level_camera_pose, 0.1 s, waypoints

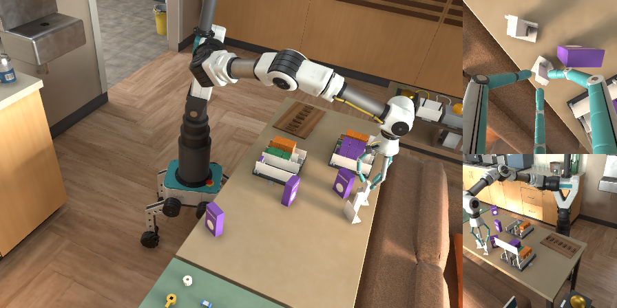R 557 879 983, 0 100 -1, 0 1 100, 32, tips 0 -23 200, 19 11 199, -19 11 199. Base. Camera 1781, 5 63 78, 100 -8 0
R639720496500600499500501600032t500500500i500500500m500500500 B500500500

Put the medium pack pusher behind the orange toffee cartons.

R639722496500600499500501600032i501500500
